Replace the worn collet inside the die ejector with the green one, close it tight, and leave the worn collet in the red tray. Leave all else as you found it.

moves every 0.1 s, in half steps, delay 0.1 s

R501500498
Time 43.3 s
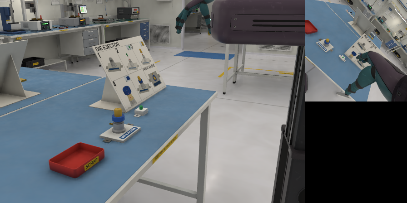C519 R537528528500600500403500524096t515488623i521606624m504606625r487607622l472604602e570403476

hold
Ri501500500r500489501l500498501
Ri502500500m501500500r500458494l502476507
Ri502500500m502500500r502437467l506446496
Rm502500500r503449447l507439468
Rr502477457l505461455
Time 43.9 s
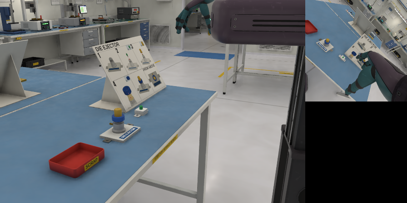C519 R537528528500600500403500524096t515488623i523605624m505606625r488550603l476563606e570403476

Rl501489465
Rr500500496l500501484
Rr500500498
Rr500501495l501500497 B495501500
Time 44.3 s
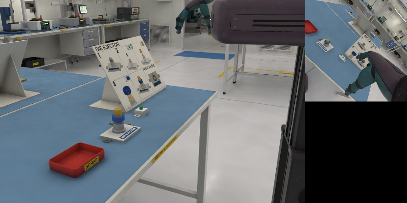C519 R537528528500600500403500524096t515488623i523606624m506606625r490540570l478539561e570403476

Rr500500498 B483504500
Rr500500498 B468508500
Rr500500499 B456512500
B451513500
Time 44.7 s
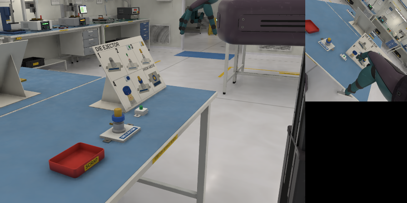C519 R545528524500600500403500524096t515488623i523606624m506606625r490540567l479539560e581403470

R501498496 B453512500
B461510500
B475507500
B490503500
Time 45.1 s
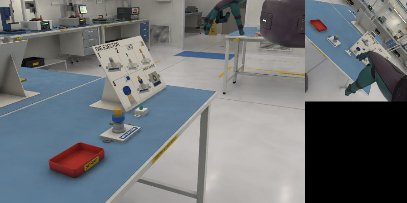C519 R565528513500600500403500524096t515488623i523606624m506606625r490540567l479539560e597403462

hold
hold
hold
hold
